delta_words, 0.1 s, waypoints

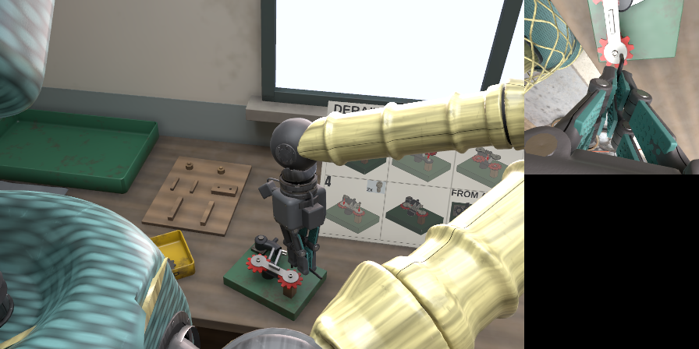R 66 759 707, 6 98 -19, 84 5 54, 3. Camera 897, -1 62 78, 100 1 0

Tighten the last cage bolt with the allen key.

R near 2 tipaway 0 close 3
